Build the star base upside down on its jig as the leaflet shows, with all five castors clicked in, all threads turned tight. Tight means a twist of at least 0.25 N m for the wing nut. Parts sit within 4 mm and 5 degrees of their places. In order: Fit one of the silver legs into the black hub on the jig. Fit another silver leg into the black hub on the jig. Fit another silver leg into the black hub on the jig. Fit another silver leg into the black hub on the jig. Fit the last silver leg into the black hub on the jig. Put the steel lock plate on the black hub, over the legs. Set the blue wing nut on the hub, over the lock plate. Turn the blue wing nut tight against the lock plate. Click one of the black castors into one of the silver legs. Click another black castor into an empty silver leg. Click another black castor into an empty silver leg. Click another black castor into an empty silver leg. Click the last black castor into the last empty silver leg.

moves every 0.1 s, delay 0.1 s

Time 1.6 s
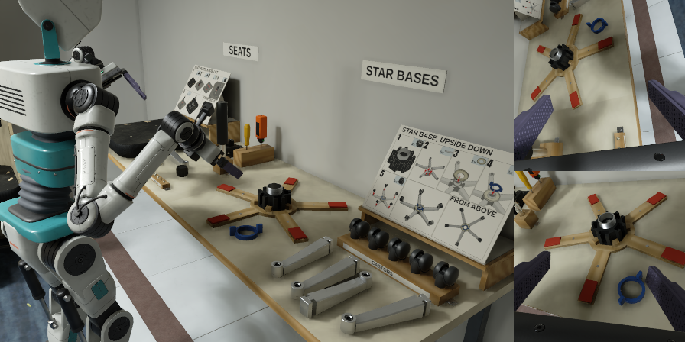C521 R477606550536559573569536437128e402618478 L385586635567567467430543443128e292596673

hold
R509505498499500500500
R522512494498500500500
R535518490495501501500
R544523486491501502460
R549526485489501502460
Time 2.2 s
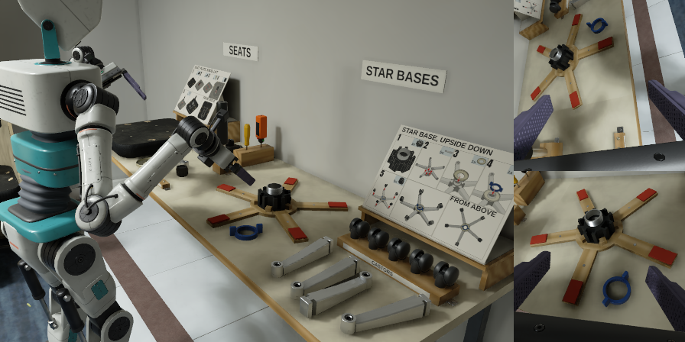C521 R488612547535563569568533435128e407616477 L385585635567567467430543443128e292596673

R550527484488502502460
R550527484487502501500
R550527484487502501500
R550527484487502501460
R550528484487502502460
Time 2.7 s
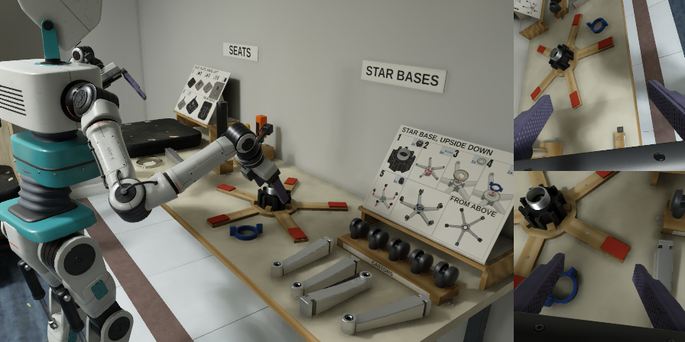C521 R516628540534579552566519428088e428605476 L385585635567567468430543443128e292596673

R549530484488502502500
R548532485488502501500
R542533486488502501500
R535534487490501500500e528486521
R526532490493501500500
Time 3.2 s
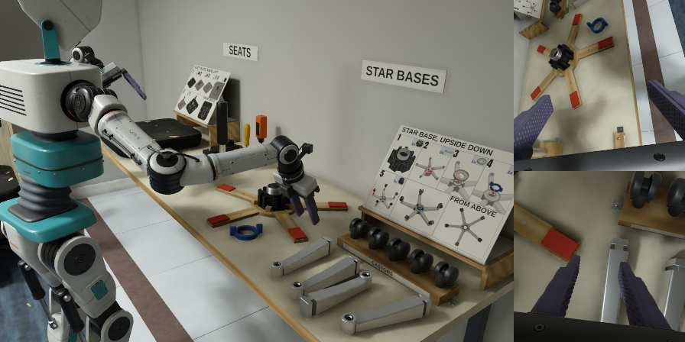C521 R542646532532589531564504423052e449589482 L385585635567567468430543443128e292596673

R516529495
R508521499499501499500
hold
hold
R500500500
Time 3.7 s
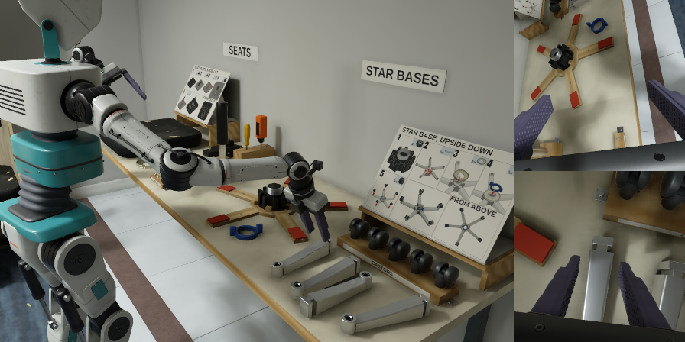C521 R548656530533591527563500423052e454590491 L385586635567567467430543443128e292596673

hold
R500505500
R500513499
R500520498
R501524499
R500523500
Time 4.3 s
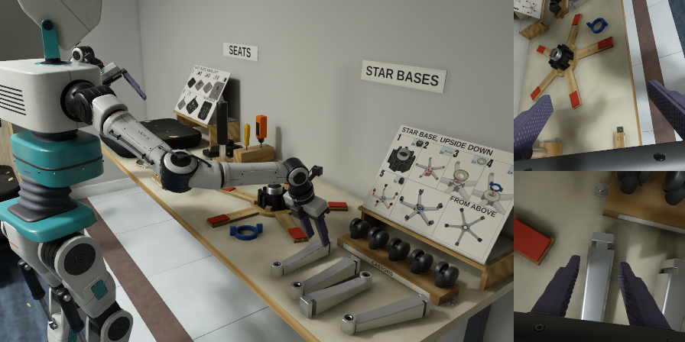C521 R548662530533591527563500423052e454593492 L385586635567567467430543443128e292596673

R501519500
R500513500499500500460
R500505500500500499460
R500501500500500500460
R500500500
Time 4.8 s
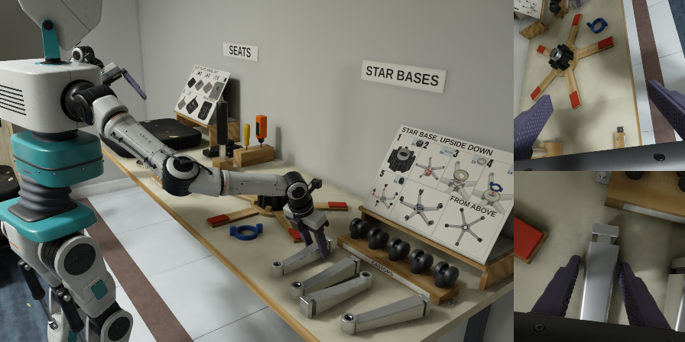C521 R548670530533590527563500423052e454596495 L385586635567567467430543443128e292596673

R500500500500500500461
hold
R500492500
R500477500
R499463501
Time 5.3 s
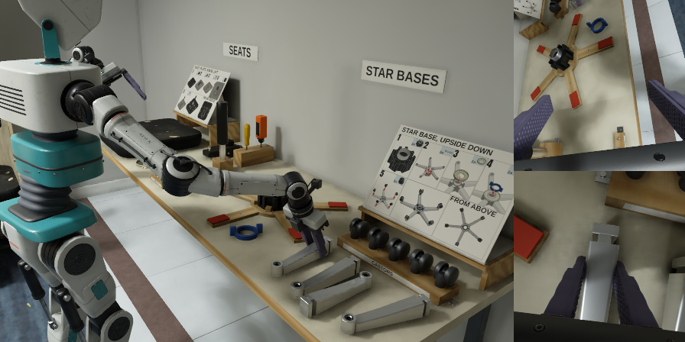C521 R548670530533591527563500423037e454596495 L385586635567567467430543443128e292596673

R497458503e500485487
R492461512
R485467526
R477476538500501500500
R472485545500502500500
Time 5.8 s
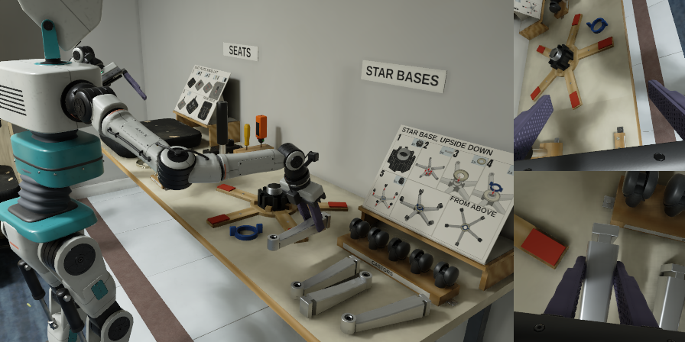C521 R544650536533590527563499422037e453588487 L385585635567567467430543443128e292596673

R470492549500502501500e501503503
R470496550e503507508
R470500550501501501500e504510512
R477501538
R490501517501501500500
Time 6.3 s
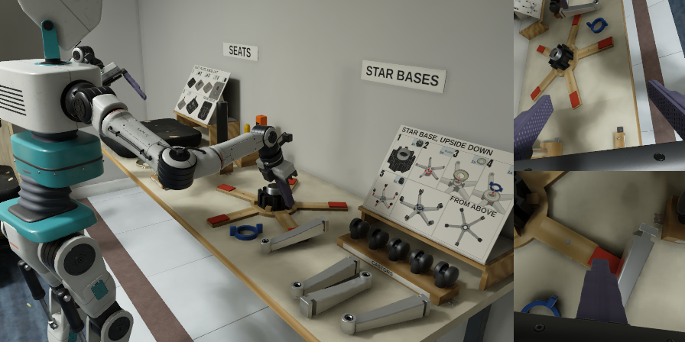C521 R527645562534591525560499420000e454589489 L385585635567567467430543443128e292596673

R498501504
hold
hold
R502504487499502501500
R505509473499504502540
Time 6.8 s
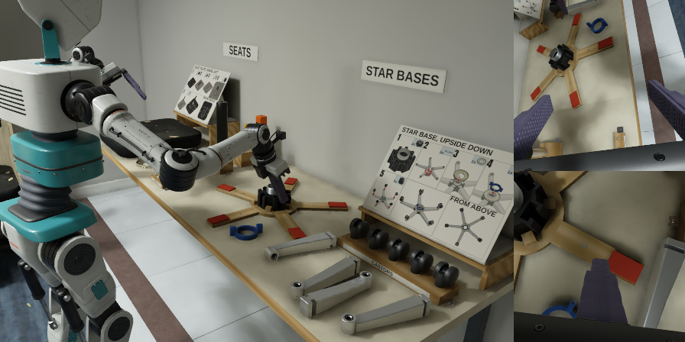C521 R524645566534590525560500420000e454591491 L385585635567567467430543443128e292596673

R507513462499507502540
R508516455498509503540
R509515456498509504540
R508514460498508503540
R506511467498506502524
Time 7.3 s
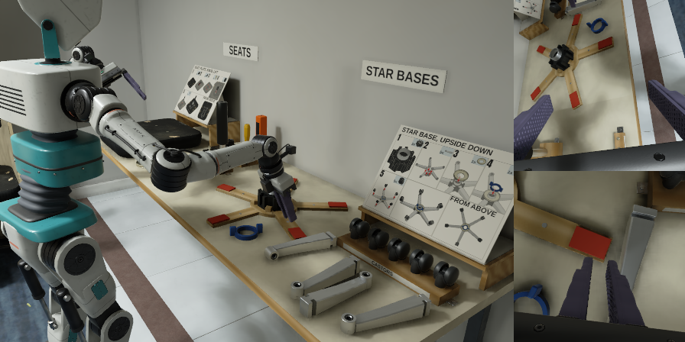C521 R529652546532593518548500412030e450589484 L385585635567567467430543443128e292596673

R504508476499503501500
R502504487
hold
hold
hold
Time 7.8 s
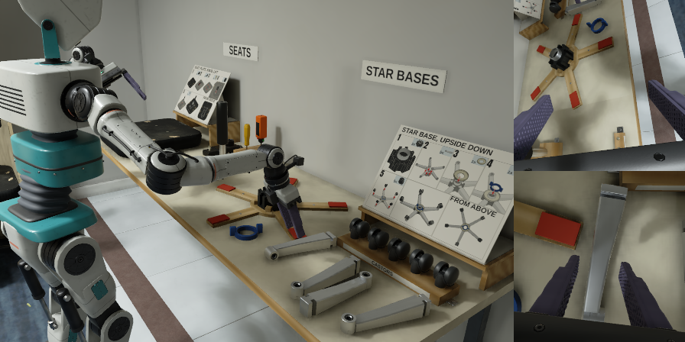C521 R531656535532594515543500410054e448589482 L385586635567567467430543443128e292596673

hold
R501510500499501500500
R501520499e500510506
R500525499
R500525500
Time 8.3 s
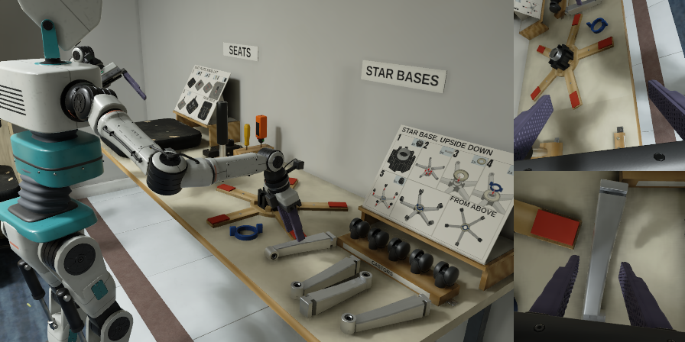C521 R531660535532594514543499410054e448591483 L385585635567567467430543443128e292596673

R500522500
R500518499500500500460
R500510500500501500460
R500503500500501500460
R500500500500500500460
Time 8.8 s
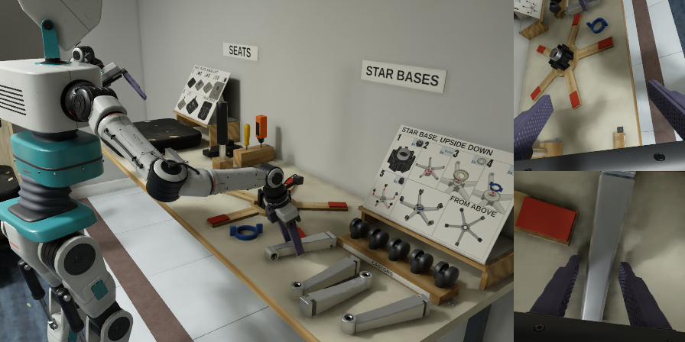C521 R531671534532594514542499409043e447596485 L385585635567567467430543443128e292596673

R500500500500500500490
R500500500500500500490
R500500500500500500490
hold
R500497500
R500484500
R500467501
R500457501
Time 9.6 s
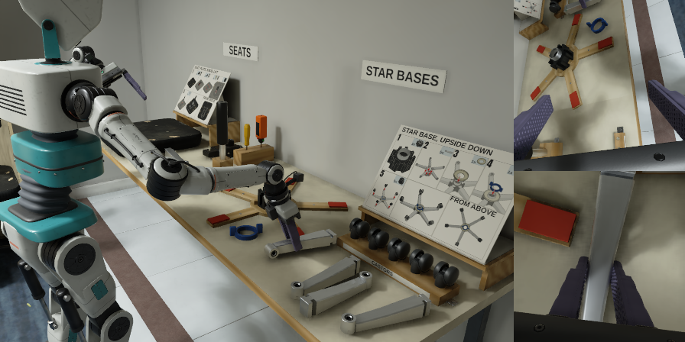C521 R531666534532594514542499409031e447594485 L385586635567567467430543443128e292596673

R500453500500498499500
R498449501497493499500e503482493
R496445502494487498500e504482495
R493443504491479496500e503485496
R489445506488472494500e501488496
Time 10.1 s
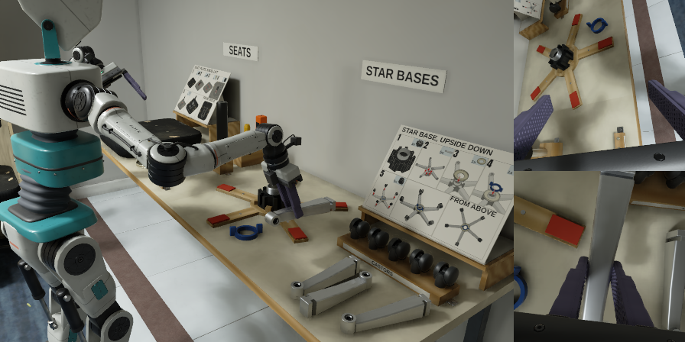C521 R530639535532594513555492417031e449584480 L385586635567567467430543443128e292596673

R482450509487468491500
R474458514489467489500
R465474521491468488500
R459488527492468488500
R460496533493468486500
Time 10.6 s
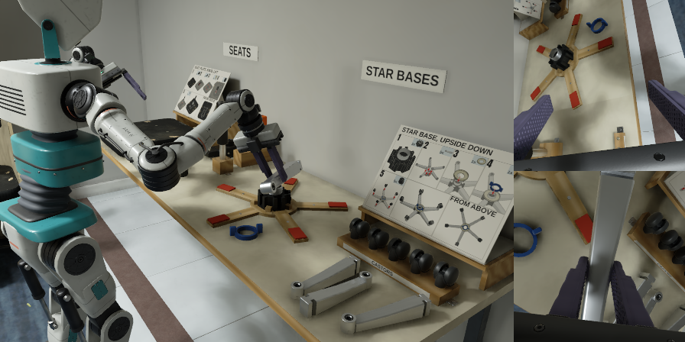C521 R515617543543589516587464466031e445585477 L385586635567567467430543443128e292596673

R462498539496468485500
R464498544499468486500
R465498546501468486500
R466498547503468486500e481511494
R466497549505467486500e482509494
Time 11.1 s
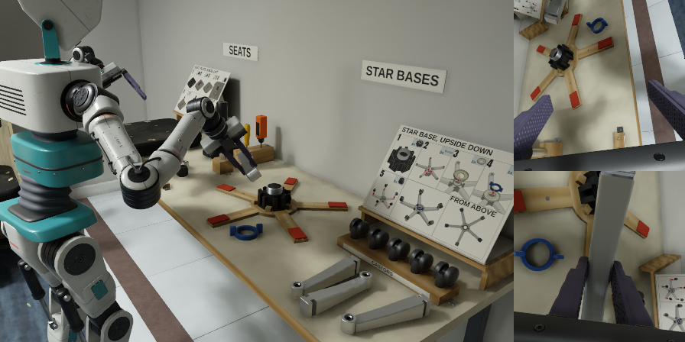C521 R494616565549576542576439521031e435594473 L385586635567567467430543443128e292596673

R465497550507467486500e484509496
R465497550509468487500
R465496550511468489500
R465496550512467491500
R464496550513467492500
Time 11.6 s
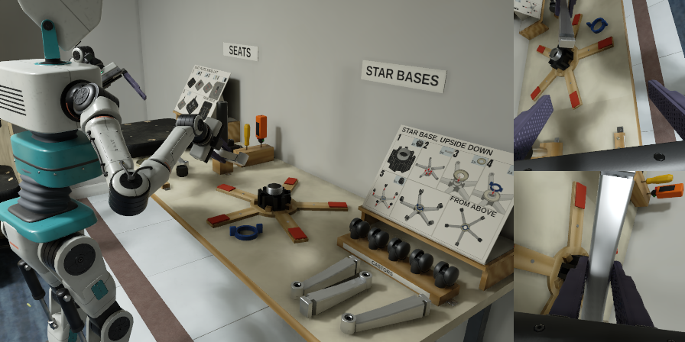C521 R473615592527556578536419546031e429598471 L385585635567567467430543443128e292596673

R464496548514469494500
R466497546513473496500
R468499544512478498500
R471502540508485499500
R475505536504492500500
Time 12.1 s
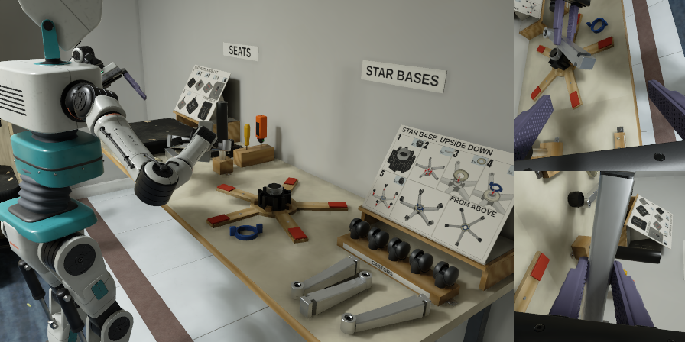C521 R452614617485535593507407536031e442595480 L385586635567567468430543443128e292596673

R481510528502496501500
R487514521
R493511512
hold
R500500500
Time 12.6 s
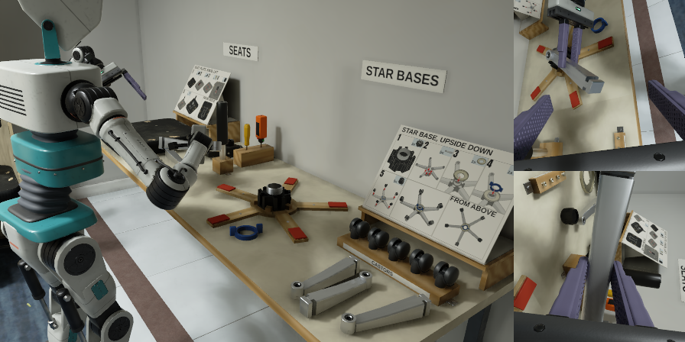C521 R444619628480533592505406534031e446603491 L385586635567567468430543443128e292596673

hold
hold
L505502500505506498500
L512505499512513495500
L514505499518519493500
L511504499521523491500
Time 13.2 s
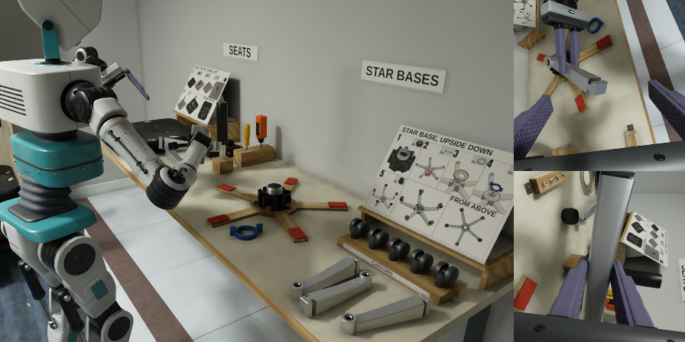C521 R444619628480533592505406534031e446603491 L388587635565568467425552459128e295597673

L509504500522525491500
L507504500522525491500
L508503499522526490500
L508503499522526490500
L507504499521526490500
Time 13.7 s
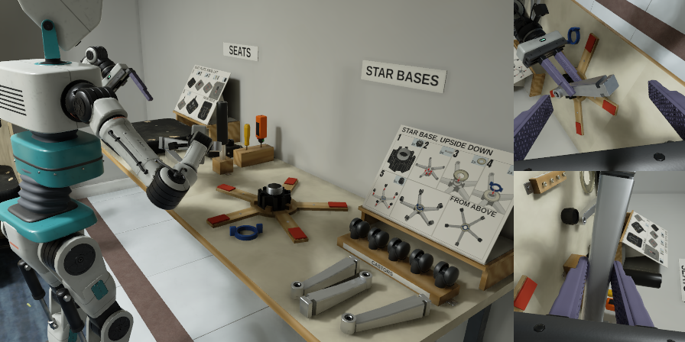C521 R444619628480533592505406534031e446603491 L393589635560572466431569523128e302595675

L507504500521527490500
L508503500521527490500
L508503499520527490460
L508503499520528490460
L507504500519528490460
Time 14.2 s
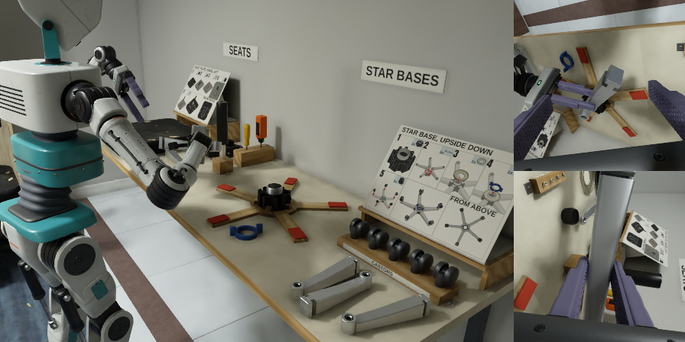C521 R444619628480533592505406534031e446603491 L398591635556576466470557577128e308592675

L507503500519528490500
L508503500519528490460
L508503500518528490460
L508504499518529490474
L507504499518529490500
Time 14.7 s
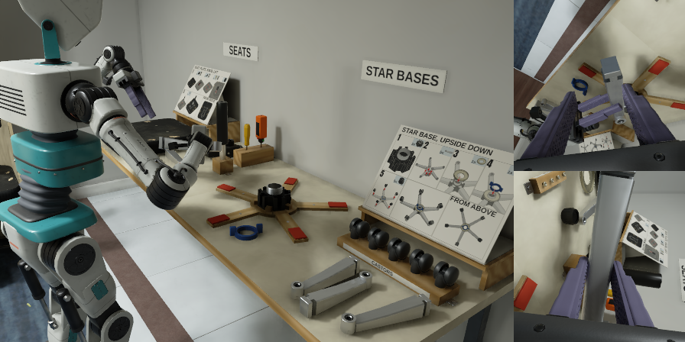C521 R444619628480533592505406534031e446603491 L402593635550579465526525593055e314590676

L508503500517529490500
L508503500516530490500
L507503499516530490500
L507503499516530489500
L508504500516530489500
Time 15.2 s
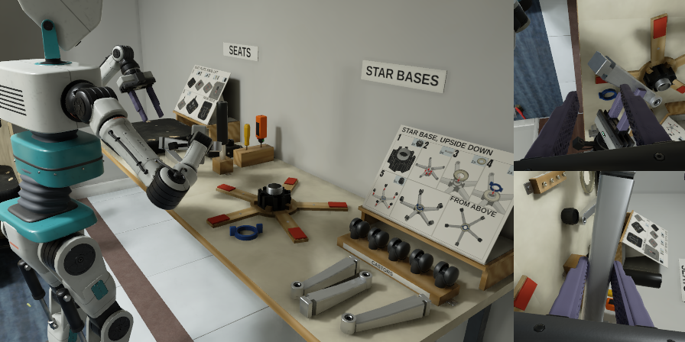C521 R444619628480533592505406534031e446603491 L406595634544582464575488565056e320587675

L508503500515530490500
L508503500514531490500
L507503499514531490500
L507503499514531489500
L508503500513531489500
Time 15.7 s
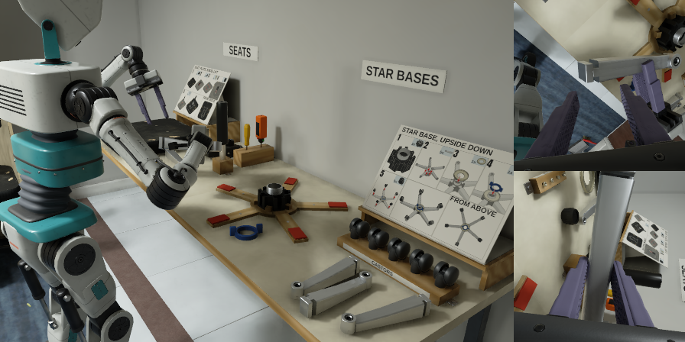C521 R444619628480533592505406534031e446603491 L411597634538585464592461505056e326584674

L508504500513531490500
L508503500513532489500
L507503499512532489500
L507503499511532490500
L508503499511532490500
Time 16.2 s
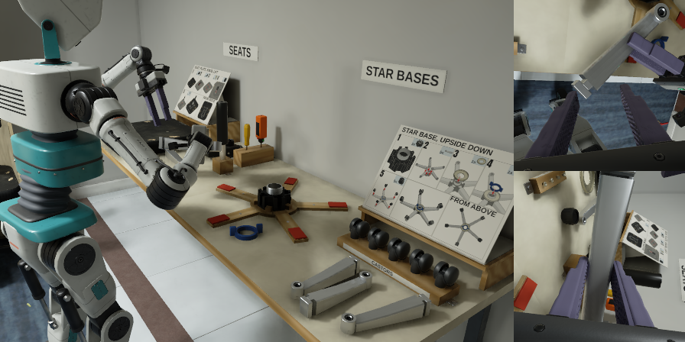C521 R444619628480533592505406534031e446603491 L415599634532587464567452443056e331581673

L508503500510532489500
L508503500510532489500
L508504500510532489500
L510504499509531490500
L513505499507525492500
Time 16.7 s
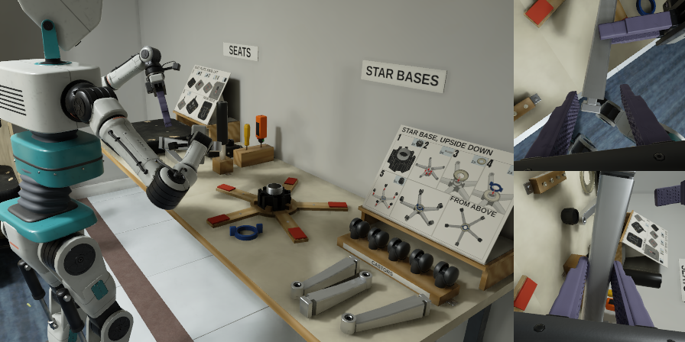C521 R444619628480533592505406534031e446603491 L420601634526589463510460409056e337579671

L515505499505518494500
L510504500503510497500
L504501500
L500500500500500499500
hold
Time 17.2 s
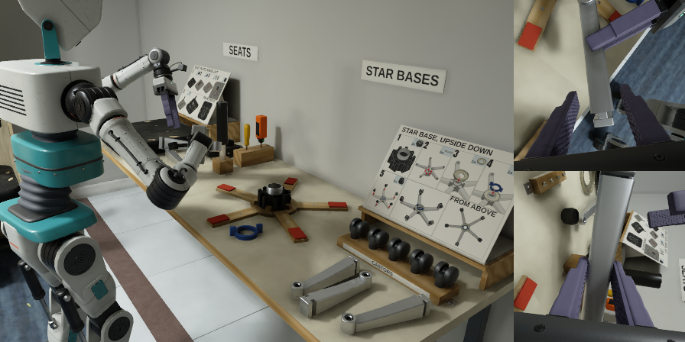C521 R444619628480533592505406534031e446603491 L425603634523590463486466407056e343576668

L500500500
hold
L500507497
L500516494
L500525492
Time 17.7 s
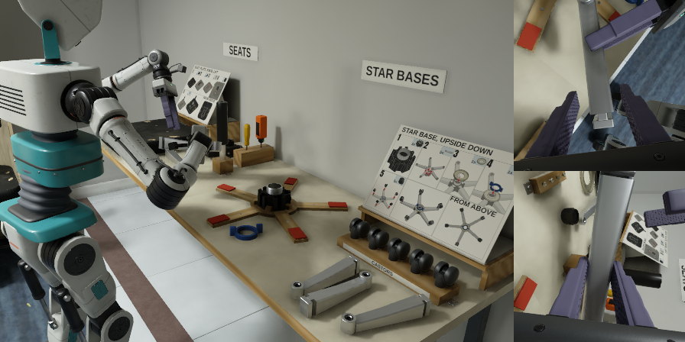C521 R444619628480533592505406534031e446603491 L425605633524590463486466407056e342578668

L500529490499500500500
L500526491
L500520494500500500460
L500511496500500500460
L499504498500500500460
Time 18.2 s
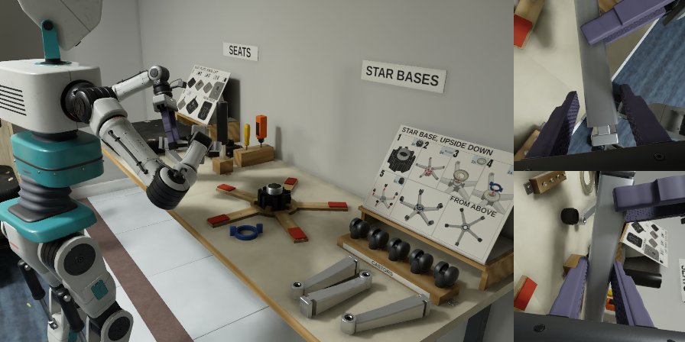C521 R444619628480533592505406534031e446603491 L425618629524590463486465407056e340586666

hold
L500499500500500500460
L500499500500500500490
L500499500500500500490
L500499500500500499490
R500500500500500500520
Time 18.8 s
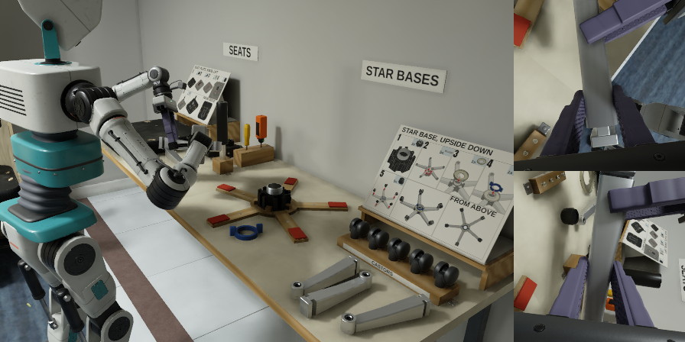C521 R444619628480533592505406534031e446603491 L425618629524590463486465407036e340586666

hold
hold
hold
hold
hold
hold
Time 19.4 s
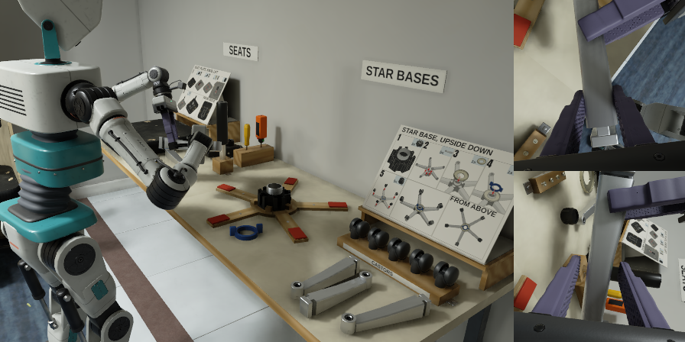C521 R444619628480533592505406534051e446603492 L425618629524590463486465407036e340587666

hold
R499500499
R501497491
R504493479
R505490470e489482473
R505488466e482487472
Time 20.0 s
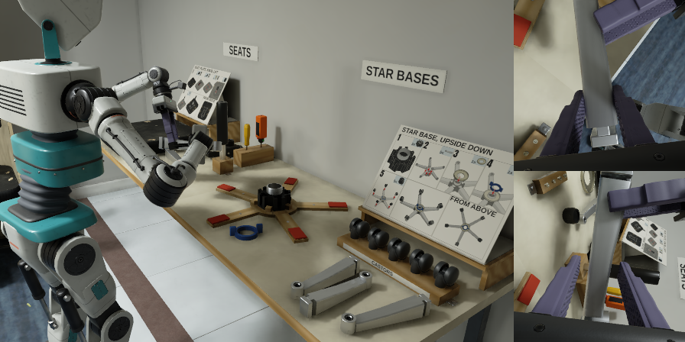C521 R445617622480533592505406534051e446600487 L425618629524590463486465407036e340587666

R505489470e480493477 L500500500500500500500
R503492477e482499485
R502495487e489501492
hold
hold
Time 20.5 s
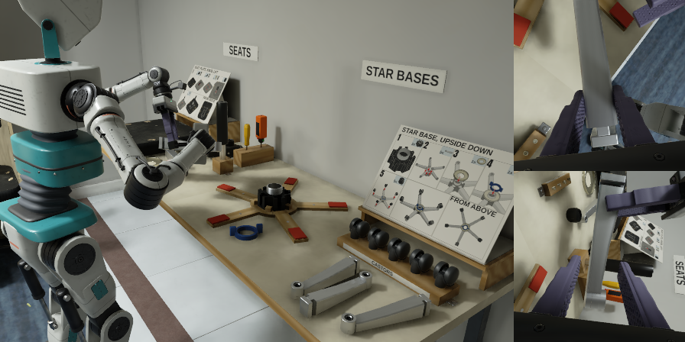C521 R448612609480533592505406534051e437596476 L425619629524590463486465407036e340586666

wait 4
L500498500
hold
hold
hold
B500500499
B500500495
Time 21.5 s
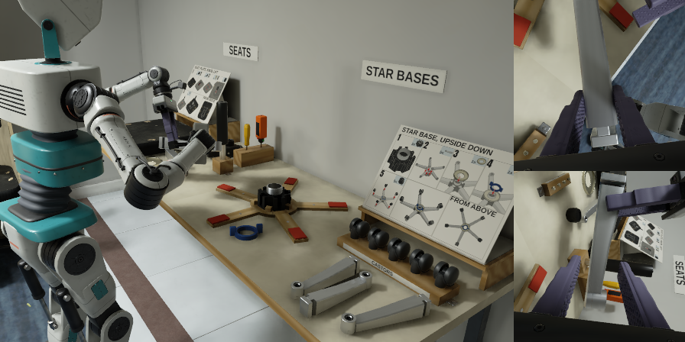C521 R448612609480533592505406534051e437596476 L425618629524590463486465407036e340586666

B500500487
R500500499 B500500480
B500500473
R500500499 B500500466
B500500459
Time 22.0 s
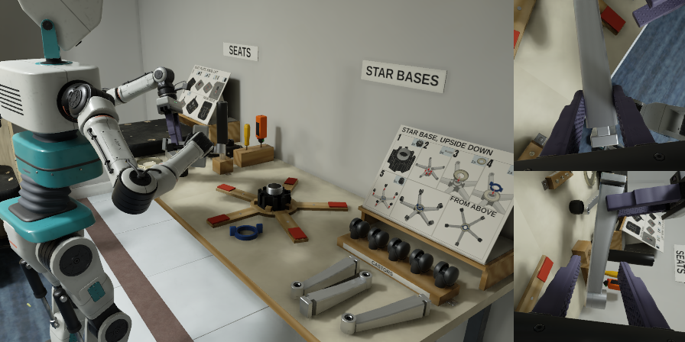C521 R451612601487533594508406534051e432596470 L430618622521590461479465409036e347586666

L501499499 B500500453
B500500447
B500500441
R500500499 B500500436
B500500433
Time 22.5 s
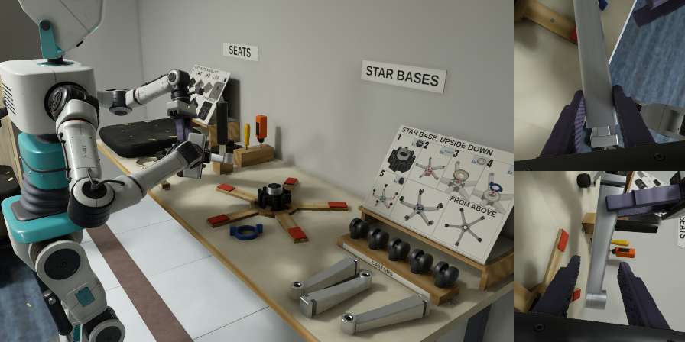C521 R458612577506533594514406532051e413596454 L441618602513590458461465415036e368586662

B500500429
B500500425
B500500423
B500500421
B500500419
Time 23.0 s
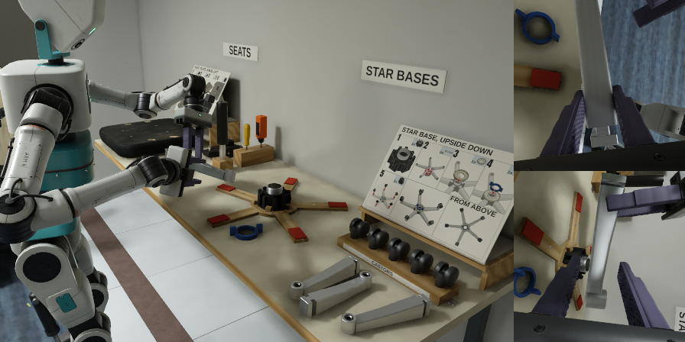C521 R459612543533533589523406526051e381596438 L450618571500590456438465429036e396586650

B500500419
B500500419
B500500420
B500500421
B500500423
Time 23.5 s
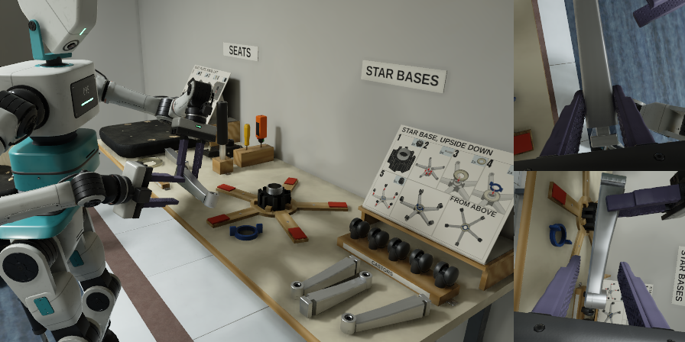C521 R448612506559533574530406518051e342596430 L449618536486590458419465452036e422586628

B500500426
B500500430
B500500433
B500500437
B500500443
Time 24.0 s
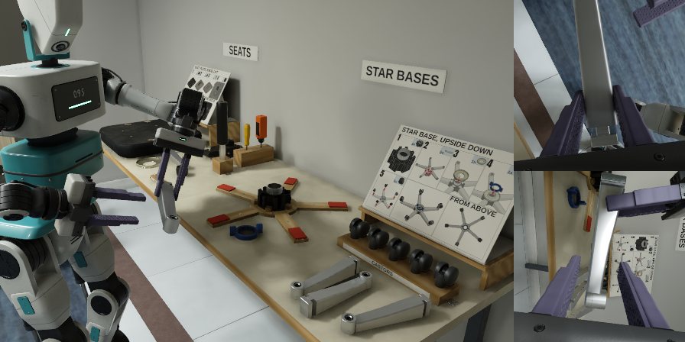C521 R429612478577533555534406509051e306596435 L439618507475590464409465476036e438586602

B500500449
B500500454
B500500460
R501500501 B500500467
B500500474
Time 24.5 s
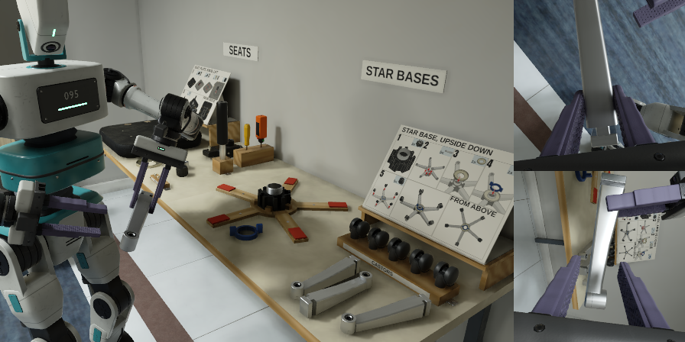C521 R414612463586533540535406502051e283596444 L428618490469590469406465493036e445586582

L501499501 B500500481
B500500489
hold
B502500504
B507500513
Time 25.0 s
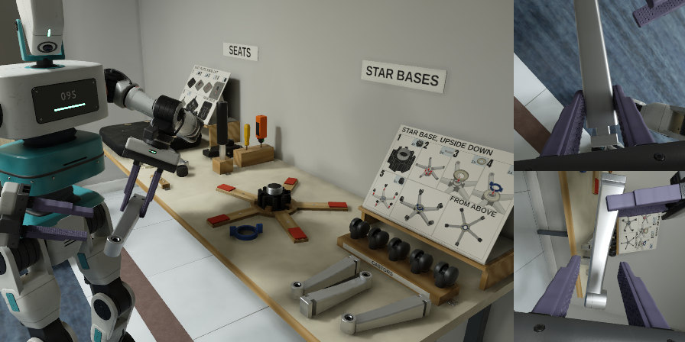C521 R409612460587533536535406501051e276596447 L424618486468590470406465498036e446586575

R501500500 B512500523
L502500500 B516500532
R501500501 B520501540
R501500501 L500499501 B524501547
B528501554
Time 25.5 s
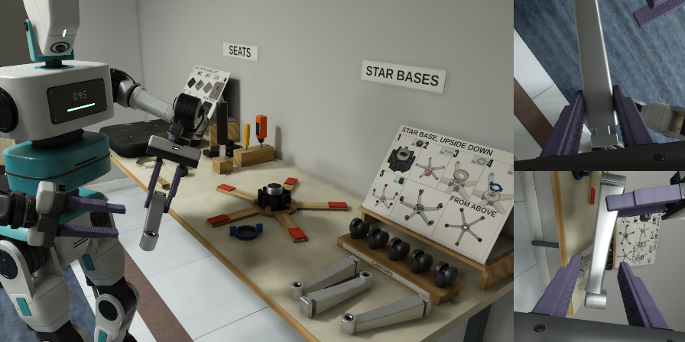C521 R428612465583533546534406505051e294596438 L440618493471590466407466487036e451586583

L501500500 B531502561
B534502567
L501499501 B536503571
B538503574
R500500501 B539503577
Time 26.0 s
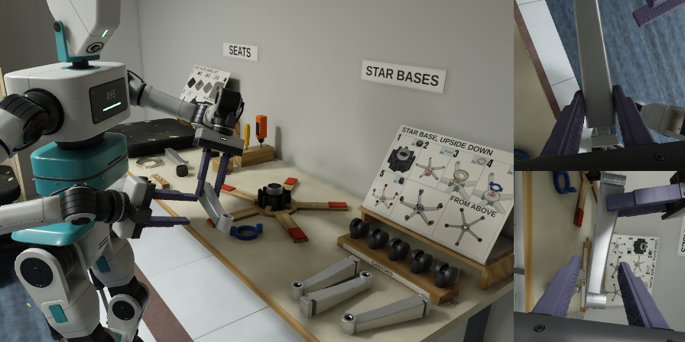C521 R466612484568533565532406513051e341596424 L471618514481590460413465464036e458586603

B540503578
B540503578
B539503578
B538503576
B537502573
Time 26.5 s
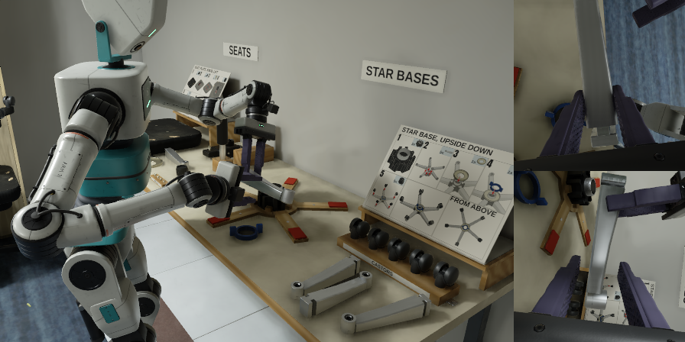C521 R503613518546533583527406522051e402596423 L499618548494590456428465439036e460586629

B535502569
B532502564
L499499500 B529502558
B526501551
B522501543
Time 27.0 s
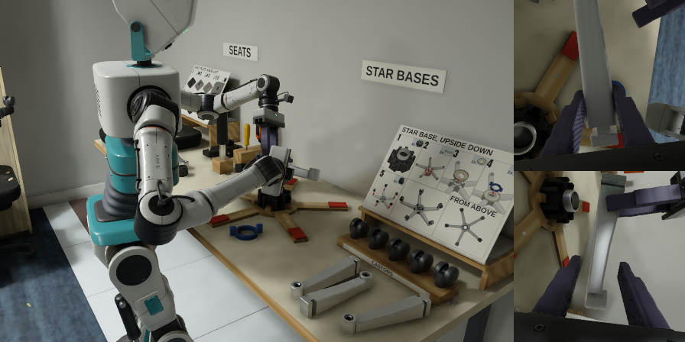C521 R525612553523533591520406529051e452596437 L513618581505590456446465424036e455586651

L500499499 B518501536
R499499499 B513500527
B509500518
R500500498 B505500509
R500500498 L500499499
